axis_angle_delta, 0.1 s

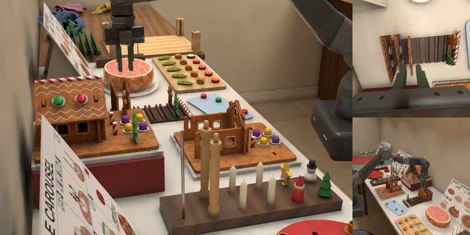R 751 -33 167, 0 0 -100, -96 -28 0, 20. Base. Camera 562 1266 580, 3 -91 -40, -100 -3 0

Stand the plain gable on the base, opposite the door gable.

position: 0.1 0.1 -2.2; rotation: -0.68 -0.74 0.00 0.7
base: 0.0 0.0 0.0
